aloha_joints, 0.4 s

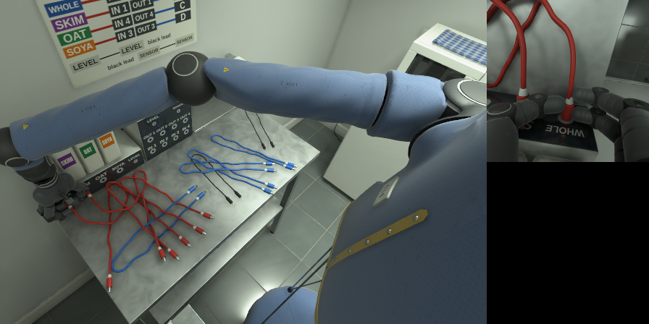R joints 87 -10 -115 42 -71 10 67, 949 151 33, 8 -7 -99, 20 98 -5, 7, tips 0 -15 157, 15 14 160, -15 16 160. Torso joints 800. Base. Camera 303 347 898, 22 -60 -77, -89 -45 10
[1.513, -0.171, -2.012, 0.740, -1.237, 0.168, 1.167, 0.05, 0.000, -0.015, 0.157, 0.015, 0.014, 0.160, -0.015, 0.016, 0.160, 0.800, 0.000, 0.000, 0.000]

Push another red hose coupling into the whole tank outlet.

[1.513, -0.168, -2.010, 0.743, -1.238, 0.167, 1.168, 0.11, 0.000, -0.022, 0.159, 0.015, 0.020, 0.160, -0.015, 0.021, 0.160, 0.800, 0.000, 0.000, 0.000]
